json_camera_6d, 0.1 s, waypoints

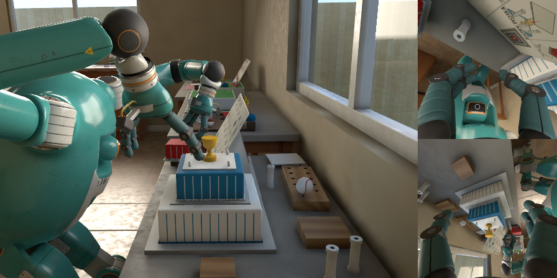R -87 21 712, 17 77 62, -93 -7 35, 126, tips 0 -72 146, 12 71 147, -12 71 147. L -59 -2 1244, -32 95 1, 58 20 -79, 40, tips 0 29 146, 12 -28 147, -12 -28 147. Base. Camera 474, -2 -97 -26
{"right": {"position": [-0.087, 0.021, 0.712], "rotation": [-0.315, 0.636, -0.704, -0.934, -0.074, 0.351], "gripper": 0.126, "thumb": [0.000, -0.072, 0.146], "index": [0.012, 0.071, 0.147], "middle": [-0.012, 0.071, 0.147]}, "left": {"position": [-0.059, -0.002, 1.244], "rotation": [0.750, 0.250, 0.612, 0.577, 0.205, -0.791], "gripper": 0.040, "thumb": [0.000, 0.029, 0.146], "index": [0.012, -0.028, 0.147], "middle": [-0.012, -0.028, 0.147]}, "base": [0.000, 0.000, 0.000]}

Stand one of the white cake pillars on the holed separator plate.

{"right": {"position": [-0.086, 0.021, 0.712], "rotation": [-0.315, 0.635, -0.705, -0.934, -0.074, 0.351], "gripper": 0.126, "thumb": [0.000, -0.073, 0.145], "index": [0.012, 0.071, 0.147], "middle": [-0.012, 0.071, 0.147]}, "left": {"position": [-0.073, 0.027, 1.313], "rotation": [0.755, 0.237, 0.611, 0.572, 0.218, -0.791], "gripper": 0.041, "thumb": [0.000, 0.029, 0.146], "index": [0.012, -0.029, 0.147], "middle": [-0.012, -0.028, 0.147]}, "base": [0.000, 0.000, 0.000]}
